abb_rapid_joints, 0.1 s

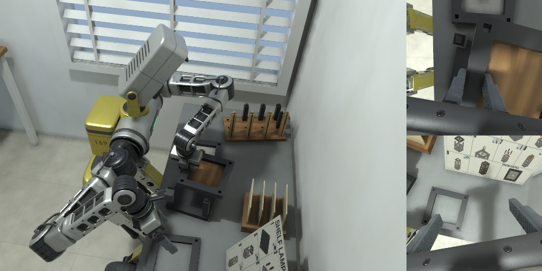R joints 109 117 -62 134 -74 100 -10, 249 -420 332, 50 0 -87, 43 -87 25, 110. L joints 101 -4 -94 112 103 -96 15, 245 -32 173, 4 26 -97, 98 -18 -1, 28. Torso joints 305. Base. Camera 381 -923 1245, -7 71 -70, 99 14 5
T_ROB_R: MoveAbsJ [109.0,116.7,-61.6,133.6,-73.6,99.7,-10.5], vmax, fine, tool0;
T_ROB_R: g_MoveTo 110.0;
T_ROB_L: MoveAbsJ [100.9,-4.1,-93.9,112.1,102.8,-96.1,15.0], vmax, fine, tool0;
T_ROB_L: g_MoveTo 27.5;
Set_torso [305.2];
Set_base [0.0,0.0,0.0];

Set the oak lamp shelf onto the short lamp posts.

T_ROB_R: MoveAbsJ [109.0,116.8,-61.6,133.7,-73.5,99.7,-10.5], vmax, fine, tool0;
T_ROB_L: MoveAbsJ [100.9,-4.0,-94.1,112.4,102.3,-96.0,15.2], vmax, fine, tool0;
T_ROB_L: g_MoveTo 17.5;
Set_base [0.1,0.1,0.0];
